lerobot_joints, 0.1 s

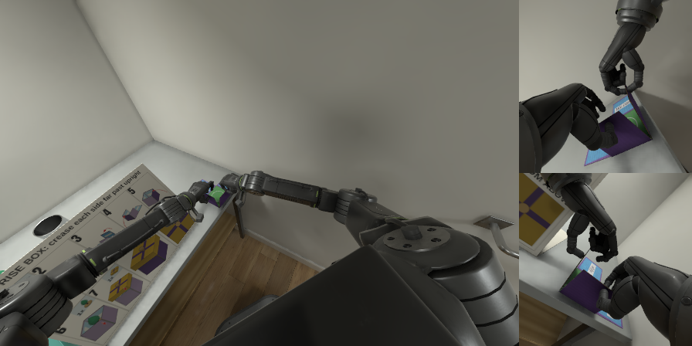R joints 33 37 -56 94 27 -33 26, 565 -95 69, 26 18 -95, 82 49 31, 0, tips 15 32 91, 16 43 92, 5 36 62, -8 34 55, -18 33 50. L joints 54 26 -86 81 19 -16 46, 574 -31 76, 27 -32 -91, -64 64 -42, 12, tips 14 -22 91, 14 -57 92, 6 -36 61, -8 -35 53, -18 -33 47. Torso joints 778. Base. Head -26 49. Camera 125 -35 666, 59 -29 -75, -44 -90 0
{"right_j1.pos": 32.9, "right_j2.pos": 36.5, "right_j3.pos": -56.2, "right_j4.pos": 93.8, "right_j5.pos": 26.9, "right_j6.pos": -33.2, "right_j7.pos": 25.9, "right_grip.pos": 0, "right_thumb_x.pos": 14.7, "right_thumb_y.pos": 32.5, "right_thumb_z.pos": 91.2, "right_index_x.pos": 16.0, "right_index_y.pos": 43.5, "right_index_z.pos": 91.9, "right_middle_x.pos": 5.4, "right_middle_y.pos": 36.2, "right_middle_z.pos": 61.9, "right_ring_x.pos": -8.5, "right_ring_y.pos": 33.8, "right_ring_z.pos": 55.4, "right_little_x.pos": -18.0, "right_little_y.pos": 32.9, "right_little_z.pos": 49.7, "left_j1.pos": 54.1, "left_j2.pos": 26.1, "left_j3.pos": -85.9, "left_j4.pos": 81.3, "left_j5.pos": 19.1, "left_j6.pos": -16.1, "left_j7.pos": 46.3, "left_grip.pos": 15, "left_thumb_x.pos": 13.7, "left_thumb_y.pos": -21.8, "left_thumb_z.pos": 90.9, "left_index_x.pos": 14.3, "left_index_y.pos": -56.7, "left_index_z.pos": 91.6, "left_middle_x.pos": 5.6, "left_middle_y.pos": -36.3, "left_middle_z.pos": 61.4, "left_ring_x.pos": -8.4, "left_ring_y.pos": -34.6, "left_ring_z.pos": 52.6, "left_little_x.pos": -18.4, "left_little_y.pos": -33.3, "left_little_z.pos": 47.2, "t1.pos": 778.2, "forward.pos": 0.0, "left.pos": 0.0, "turn_left.pos": 0.0, "pan.pos": -25.8, "tilt.pos": 48.6}

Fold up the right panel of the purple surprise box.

{"right_j1.pos": 32.1, "right_j2.pos": 36.3, "right_j3.pos": -55.6, "right_j4.pos": 94.0, "right_j5.pos": 25.9, "right_j6.pos": -33.0, "right_j7.pos": 26.6, "right_grip.pos": 0, "right_thumb_x.pos": 17.8, "right_thumb_y.pos": 50.5, "right_thumb_z.pos": 77.2, "right_index_x.pos": 21.0, "right_index_y.pos": 24.5, "right_index_z.pos": 75.9, "right_middle_x.pos": 5.4, "right_middle_y.pos": 36.2, "right_middle_z.pos": 58.9, "right_ring_x.pos": -8.5, "right_ring_y.pos": 33.8, "right_ring_z.pos": 53.4, "right_little_x.pos": -17.0, "right_little_y.pos": 32.9, "right_little_z.pos": 47.7, "left_j1.pos": 54.2, "left_j2.pos": 29.9, "left_j3.pos": -85.2, "left_j4.pos": 87.4, "left_j5.pos": 19.1, "left_j6.pos": -18.5, "left_j7.pos": 46.6, "left_grip.pos": 15, "left_thumb_x.pos": 13.7, "left_thumb_y.pos": -21.8, "left_thumb_z.pos": 90.8, "left_index_x.pos": 14.1, "left_index_y.pos": -56.7, "left_index_z.pos": 91.3, "left_middle_x.pos": 5.6, "left_middle_y.pos": -36.3, "left_middle_z.pos": 61.9, "left_ring_x.pos": -8.4, "left_ring_y.pos": -34.3, "left_ring_z.pos": 54.1, "left_little_x.pos": -17.4, "left_little_y.pos": -33.3, "left_little_z.pos": 48.2, "t1.pos": 778.2, "forward.pos": -0.1, "left.pos": 0.1, "turn_left.pos": 0.0, "pan.pos": -25.7, "tilt.pos": 48.6}
